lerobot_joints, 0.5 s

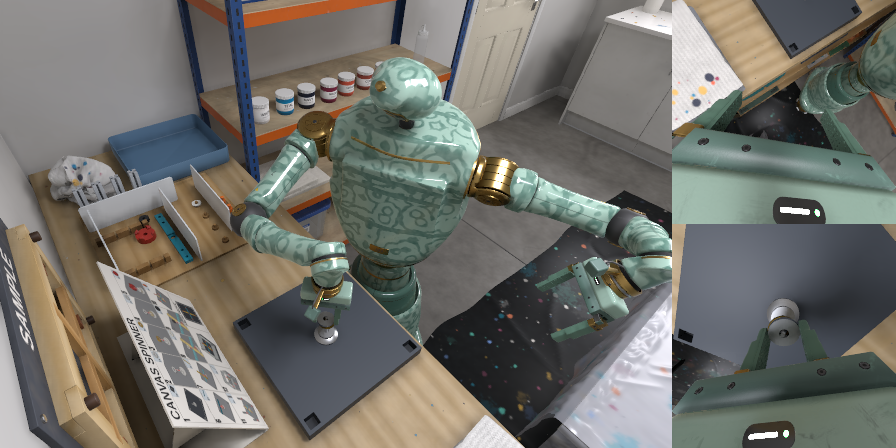R joints 77 15 -68 97 122 -137 111, 467 -34 109, 0 0 -100, 28 -96 0, 41. L joints -24 80 60 110 163 -122 -10, 361 411 274, 15 -54 -83, -96 -27 1, 110. Torso joints 288. Base. Camera 977 171 934, -68 -26 -68, -39 92 4
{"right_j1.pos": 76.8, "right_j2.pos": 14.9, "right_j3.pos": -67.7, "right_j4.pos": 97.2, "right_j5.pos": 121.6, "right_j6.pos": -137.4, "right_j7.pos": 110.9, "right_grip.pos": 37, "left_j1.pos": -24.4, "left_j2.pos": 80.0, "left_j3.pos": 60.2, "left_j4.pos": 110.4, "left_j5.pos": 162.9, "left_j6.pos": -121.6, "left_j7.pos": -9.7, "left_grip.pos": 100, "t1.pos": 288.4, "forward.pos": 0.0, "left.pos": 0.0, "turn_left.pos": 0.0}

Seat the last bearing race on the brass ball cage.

{"right_j1.pos": 76.1, "right_j2.pos": 14.8, "right_j3.pos": -67.8, "right_j4.pos": 97.4, "right_j5.pos": 120.5, "right_j6.pos": -137.1, "right_j7.pos": 110.7, "right_grip.pos": 32, "left_j1.pos": -24.4, "left_j2.pos": 80.0, "left_j3.pos": 60.1, "left_j4.pos": 110.3, "left_j5.pos": 162.8, "left_j6.pos": -121.6, "left_j7.pos": -9.8, "left_grip.pos": 100, "t1.pos": 288.4, "forward.pos": 0.0, "left.pos": 0.0, "turn_left.pos": 0.0}
